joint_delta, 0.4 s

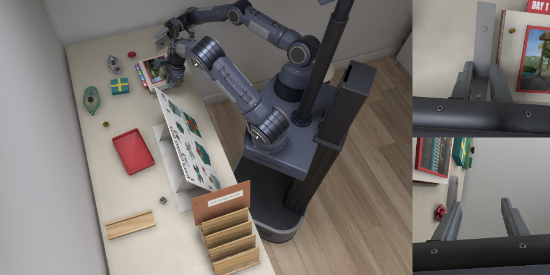R joints 14 83 -12 32 83 78 -44, 738 -142 103, 39 92 -8, -18 16 97, 51. L joints -21 56 1 82 -44 50 -81, 567 54 74, 21 16 -96, 74 -67 5, 21. Torso joints 579. Base. Camera -51 975 1394, 22 -47 -85, -90 -43 0

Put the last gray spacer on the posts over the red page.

R500499500501500500499500 L503568512393511531474479 B500500500
